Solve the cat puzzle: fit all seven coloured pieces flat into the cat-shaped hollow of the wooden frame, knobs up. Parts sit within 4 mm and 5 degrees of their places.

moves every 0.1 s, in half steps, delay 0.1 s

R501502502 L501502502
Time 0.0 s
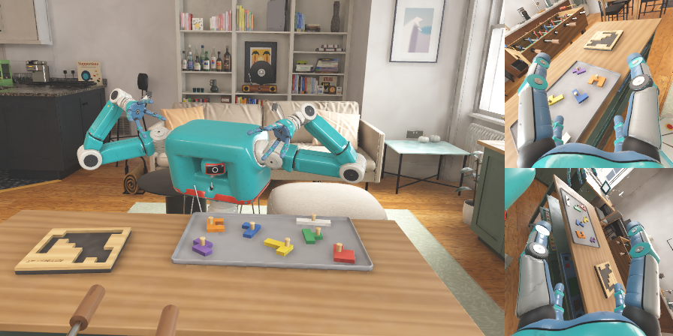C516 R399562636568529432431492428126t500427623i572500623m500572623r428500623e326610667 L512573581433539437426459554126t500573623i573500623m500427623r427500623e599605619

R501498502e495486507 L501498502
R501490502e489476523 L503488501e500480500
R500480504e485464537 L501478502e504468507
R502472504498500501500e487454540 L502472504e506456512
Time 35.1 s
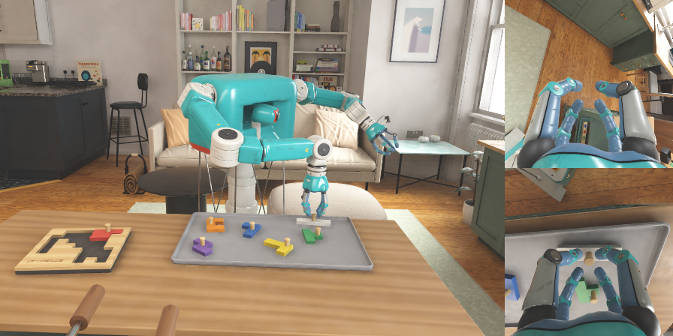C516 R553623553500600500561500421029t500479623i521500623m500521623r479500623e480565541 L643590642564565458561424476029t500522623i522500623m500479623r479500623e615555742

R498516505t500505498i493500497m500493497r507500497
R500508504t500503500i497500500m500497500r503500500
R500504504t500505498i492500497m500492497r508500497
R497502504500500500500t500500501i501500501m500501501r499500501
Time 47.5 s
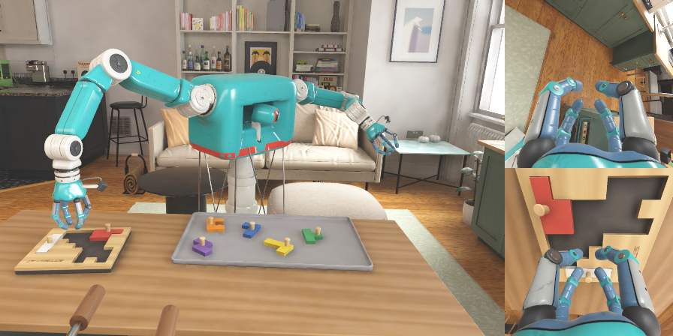C516 R387614503501600502434502425029t500479623i521500623m500522623r479500623e393509561 L643590642564564458561424476029t500522623i522500623m500479623r479500623e615556742

R631502510
R630500508497500499500
R630502508
R630502508
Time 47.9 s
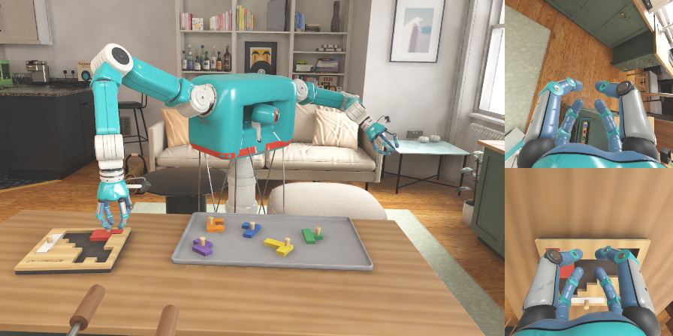C516 R416614504501600501435501424029t500479623i521500623m500522623r479500623e394509560 L643590642564564458561424476029t500522623i522500623m500479623r479500623e615556742

R630502508
R630504508498502501500
R628510509
R627514507
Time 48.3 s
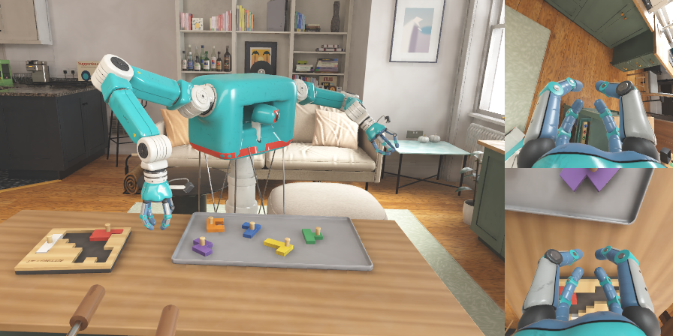C516 R444615505500600500434500425029t500479623i521500623m500522623r479500623e397520552 L643590642564564458561424476029t500522623i522500623m500479623r479500623e615555742

R614514507
R596514507497502499500
R564510508
R535504507
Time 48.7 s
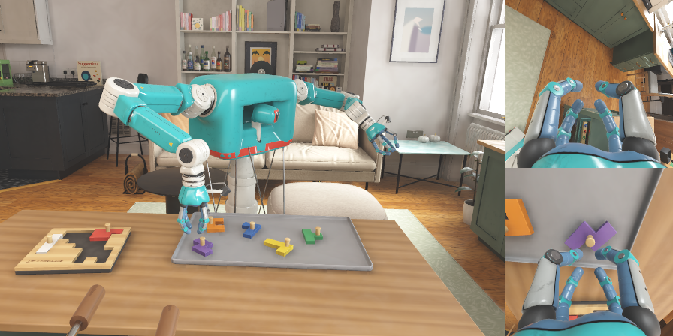C516 R465618506500600500434500425029t500479623i521500623m500522623r479500623e404532544 L643590642564565458561424476029t500522623i522500623m500479623r479500623e615555742

R513502504
hold
hold
hold
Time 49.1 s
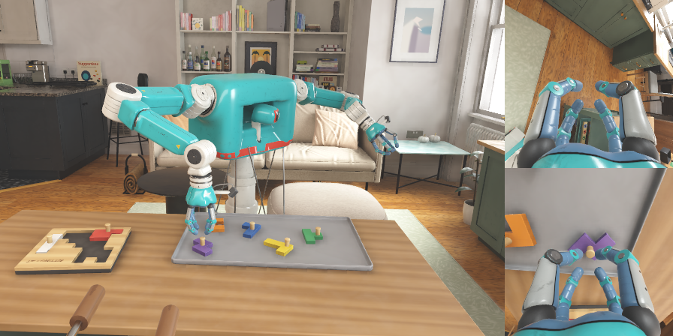C516 R467618506501600500434500425029t500479623i521500623m500522623r479500623e405534543 L643590642564565458561424476029t500522623i522500623m500479623r479500623e615555742

R499504503
R503512501
R502522499
R500528500
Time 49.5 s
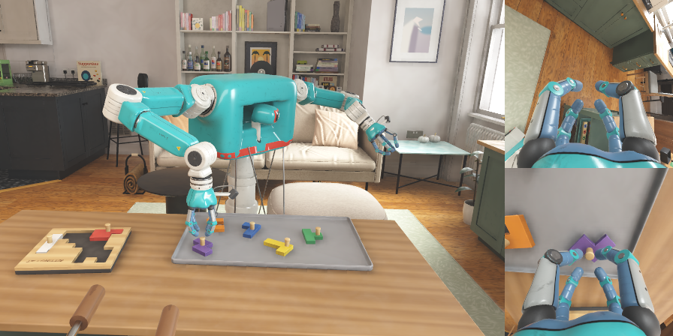C516 R468620506501600500434500425029t500479623i521500623m500522623r479500623e406536542 L643590642564565458561424476029t500522623i522500623m500479623r479500623e615555742

R499528503
R499524503t500503500i497500500m500496500r503500500
R498518505t500505498i495500498m500494498r506500498
R498510505t500503500i498500500m500497500r503500500
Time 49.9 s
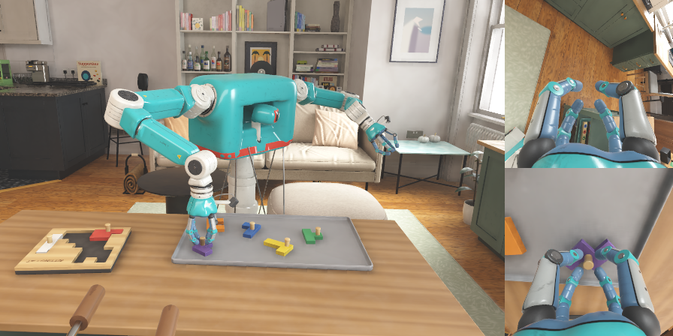C516 R468626506501600500434500425024t500481623i519500623m500519623r481500623e407539541 L643590642564565458561424476029t500522623i522500623m500479623r479500623e615555742

R499504503t500505498i494500498m500494498r507500498
Rt500509496i488500494m500488494r513500494
Rt500501500i499500500m500499500r501500500
Rt500500502i501500502m500500502r500500502
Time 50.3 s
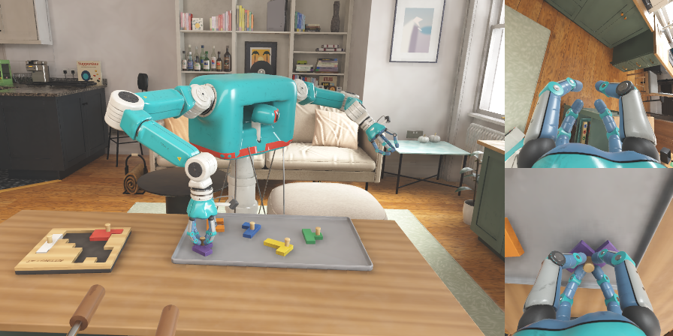C516 R468626506501600500434500425011t500488621i513500620m500512620r489500620e407539541 L643590642564565458561424476029t500522623i522500623m500479623r479500623e615555742

Rt500498501i502500502m500502502r499500501
Rt500507496i490500495m500490495r511500494
Rt500515491i479500488m500479487r521500487
Rt500502502i501500502m500499502r499500502
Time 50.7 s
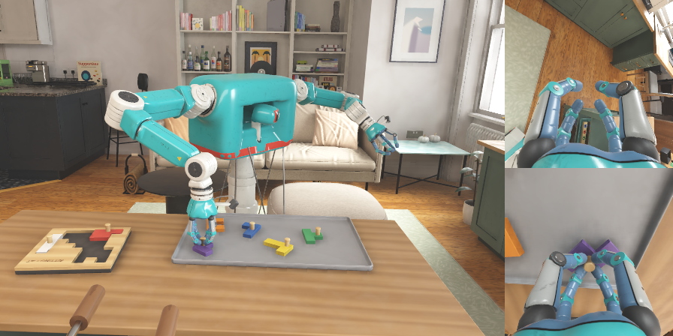C516 R468626506501600500434500425008t500489620i512500620m500510620r490500620e407539541 L643590642564565458561424476029t500522623i522500623m500479623r479500623e615555742

Rt500500501i497500499m500498500r502500500
Rt500506496i488500493m500490494r510500494
Rt500513490i480500486m500481486r519500486
Rt500513492i481500488m500482488r518500488
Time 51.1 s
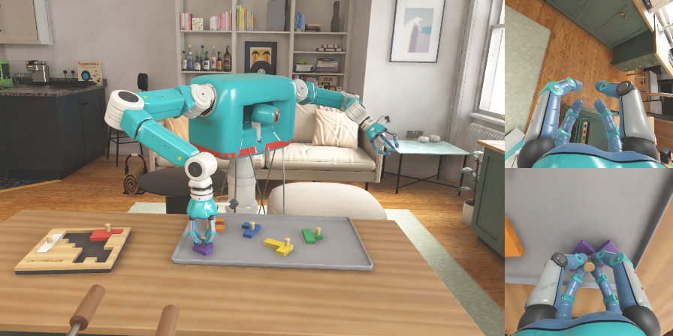C516 R468626506501600500434500425008t500489621i512500621m500510620r491500620e407539541 L643590642564565458561424476029t500522623i522500623m500479623r479500623e615555742

Rt500512493m500484490
Rr516500490
hold
hold
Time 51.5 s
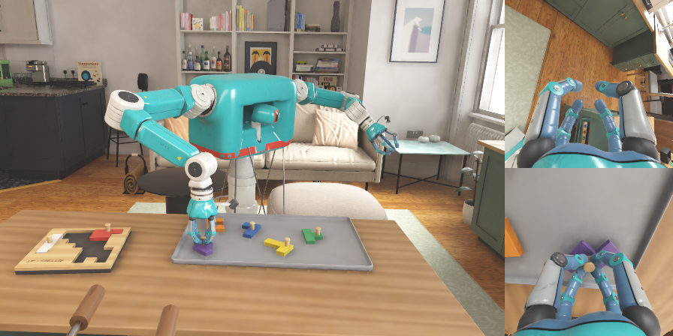C516 R468626506501600500434500425007t500489621i512500620m500509620r491500620e407539541 L643590642564565458561424476029t500522623i522500623m500479623r479500623e615555742

R499494503
R499488503
R500476504
R498466505
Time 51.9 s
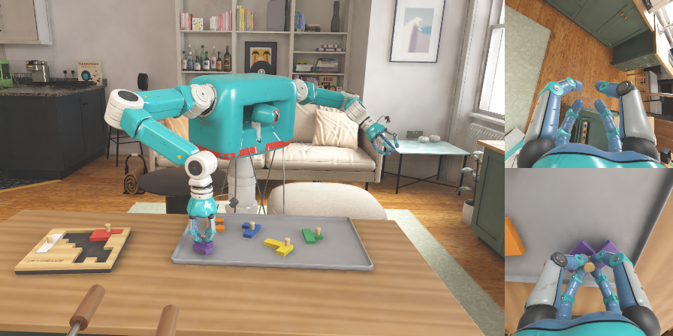C516 R468624506501600499434500425007t500489621i512500620m500509620r491500620e406538542 L643590642564565458561424476029t500522623i522500623m500479623r479500623e615555742

R493456504
R485452505500496500500
R464456505500490500500
R438464507500486500500
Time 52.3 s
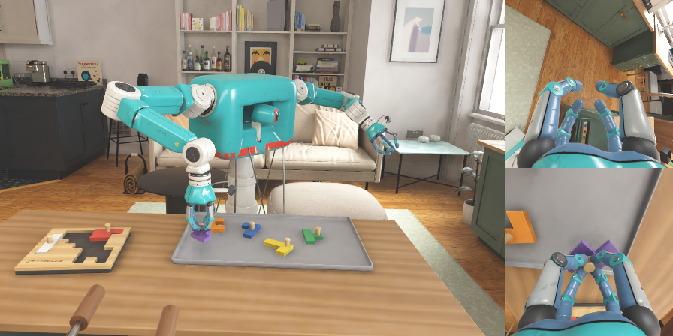C516 R464614506501600500437500423007t500489621i512500620m500509620r491500620e403530545 L643590642564565458561424476029t500522623i522500623m500479623r479500623e615555742

R411478510500480500500
R392488508500474500500
R383496508500472500500
R383498508500472500500
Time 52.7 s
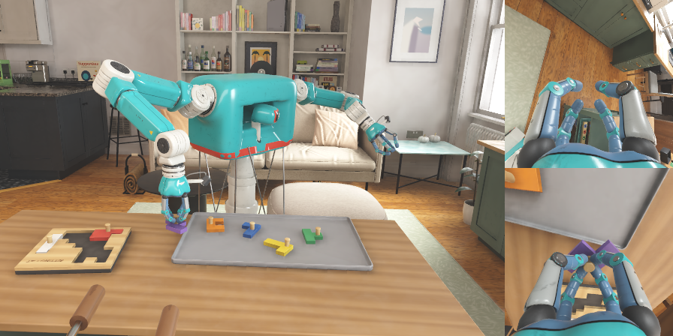C516 R443611507501600500451501413007t500489621i512500620m500509620r491500620e396515555 L643590642564564458561424476029t500522623i522500623m500479623r479500623e615555742

R381500509501470502500
R379500510501470502500i482499489r516499490
R379500510500470500500i482499489r516499490
R382500511500468500500t500512492i482499489r516499490
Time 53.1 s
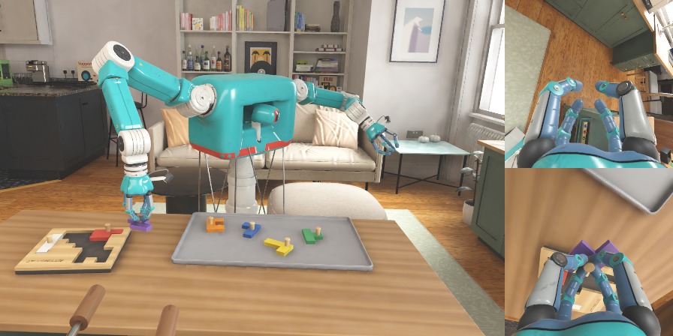C516 R417611508501600501470501405007t500489621i512500620m500509620r491500620e395505562 L643590642564565458561424476029t500522623i522500623m500479623r479500623e615556742

R382500511500468500500i482499489m501485491r516499491
R384500510500470500500i482499489m501485491r516499491
R386502511502470499500t500512493i482499489m501485491r516499491
R391504511502470499500i482499489m501485490r516499490
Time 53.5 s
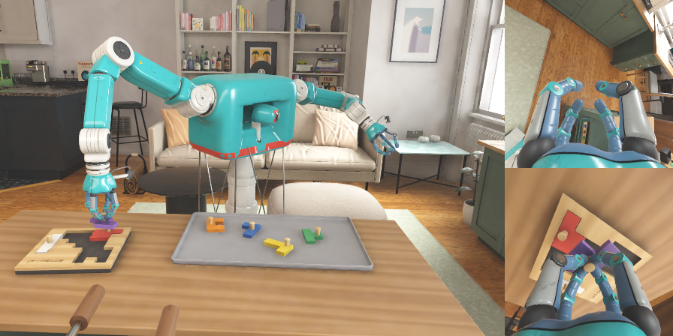C516 R392611509501600501491501400007t500489621i512500620m500510620r491500620e394504565 L643590642564565458561424476029t500522623i522500623m500479623r479500623e615556742

R406510510500474500500i482499489r516499490
R426518509500478500500i482498489m501485491r516498490
R454528507500486500500i482498489m501485491r516498490
R479534506i482498489m501485491r516498490
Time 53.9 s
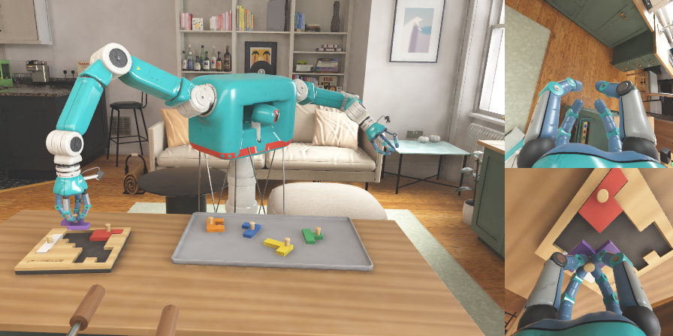C516 R376615510501600502505502400007t500489621i512500620m500510620r491500620e392508563 L643590642564565458561424476029t500522623i522500623m500479623r479500623e615556742

R492532506i482498489m501485491r516498490
R496526506500498500500i482498489m501485491r516498490
R498518505i482498489m501485491r516498490
R500512504i482498489m501485491r516498490
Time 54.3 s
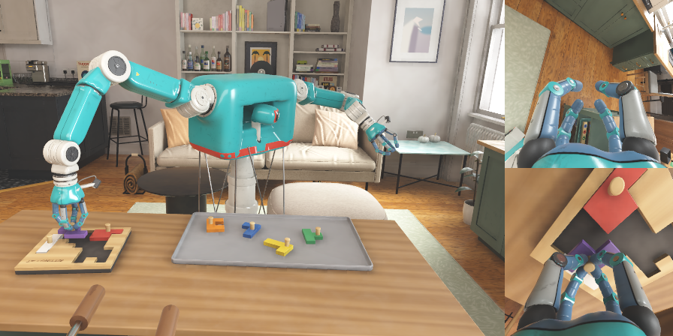C516 R375621510501600502506502400007t500489621i512500620m500510620r491500620e392512560 L643590642564565458561424476029t500522623i522500623m500479623r479500623e615556742

Ri482498489m501485490r516498489
Ri482498489m501485490r516498489
Ri482498489m501485491r516498490
Ri482498489m501485491r516498490
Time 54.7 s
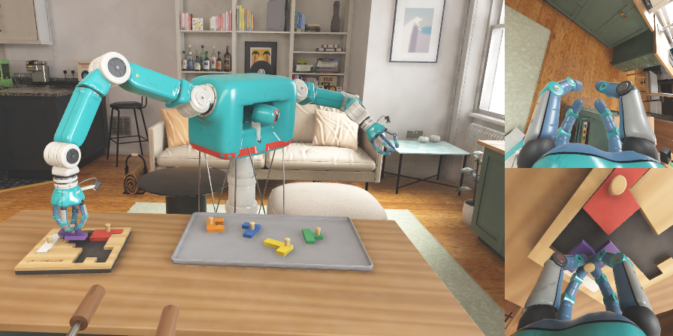C516 R375621510501600502506502400007t500489621i512500620m500509620r491500620e392513560 L643590642564565458561424476029t500522623i522500623m500479623r479500623e615556742

Ri482498489m501485491r516498490
Ri482498489m501485491r516498490
Ri482498489m501485491r516498490
Ri482498489m501485491r516498490
